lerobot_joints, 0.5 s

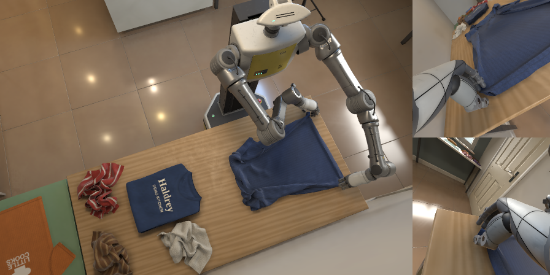R joints 78 -1 -120 110 -1 -64 110, 300 254 825, 10 18 -98, 49 85 20, 26, tips 15 29 134, 25 72 135, 7 72 135, -11 72 131. L joints 62 33 -52 37 105 -75 -86, 748 261 828, 0 0 -100, 0 100 0, 26, tips 15 -29 134, 25 -72 136, 7 -72 135, -11 -72 132. Torso joints 768. Base. Camera 801 -561 2459, -31 11 -94, 33 95 0
{"right_j1.pos": 78.2, "right_j2.pos": -1.4, "right_j3.pos": -120.0, "right_j4.pos": 110.3, "right_j5.pos": -0.8, "right_j6.pos": -64.1, "right_j7.pos": 110.0, "right_grip.pos": 25, "right_thumb_x.pos": 15.1, "right_thumb_y.pos": 29.4, "right_thumb_z.pos": 134.1, "right_index_x.pos": 25.1, "right_index_y.pos": 71.8, "right_index_z.pos": 135.4, "right_middle_x.pos": 6.6, "right_middle_y.pos": 72.0, "right_middle_z.pos": 135.4, "right_ring_x.pos": -11.3, "right_ring_y.pos": 71.9, "right_ring_z.pos": 131.4, "left_j1.pos": 62.0, "left_j2.pos": 32.6, "left_j3.pos": -51.5, "left_j4.pos": 37.4, "left_j5.pos": 104.6, "left_j6.pos": -75.0, "left_j7.pos": -85.8, "left_grip.pos": 25, "left_thumb_x.pos": 15.1, "left_thumb_y.pos": -29.4, "left_thumb_z.pos": 134.2, "left_index_x.pos": 25.1, "left_index_y.pos": -72.1, "left_index_z.pos": 135.5, "left_middle_x.pos": 6.5, "left_middle_y.pos": -71.6, "left_middle_z.pos": 135.2, "left_ring_x.pos": -11.3, "left_ring_y.pos": -71.8, "left_ring_z.pos": 131.7, "t1.pos": 768.5, "forward.pos": 0.0, "left.pos": 0.0, "turn_left.pos": 0.0}

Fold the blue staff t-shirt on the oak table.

{"right_j1.pos": 87.8, "right_j2.pos": 3.8, "right_j3.pos": -113.4, "right_j4.pos": 121.0, "right_j5.pos": 13.9, "right_j6.pos": -64.5, "right_j7.pos": 106.6, "right_grip.pos": 29, "right_thumb_x.pos": 15.1, "right_thumb_y.pos": 27.4, "right_thumb_z.pos": 134.1, "right_index_x.pos": 25.1, "right_index_y.pos": 73.8, "right_index_z.pos": 135.4, "right_middle_x.pos": 6.6, "right_middle_y.pos": 74.0, "right_middle_z.pos": 135.4, "right_ring_x.pos": -11.3, "right_ring_y.pos": 73.8, "right_ring_z.pos": 131.4, "left_j1.pos": 61.4, "left_j2.pos": 41.7, "left_j3.pos": -53.4, "left_j4.pos": 57.7, "left_j5.pos": 105.6, "left_j6.pos": -73.0, "left_j7.pos": -70.8, "left_grip.pos": 29, "left_thumb_x.pos": 15.1, "left_thumb_y.pos": -27.4, "left_thumb_z.pos": 134.2, "left_index_x.pos": 25.1, "left_index_y.pos": -74.1, "left_index_z.pos": 135.5, "left_middle_x.pos": 6.5, "left_middle_y.pos": -73.7, "left_middle_z.pos": 135.2, "left_ring_x.pos": -11.3, "left_ring_y.pos": -74.7, "left_ring_z.pos": 131.7, "t1.pos": 769.5, "forward.pos": 0.0, "left.pos": 0.1, "turn_left.pos": 0.0}
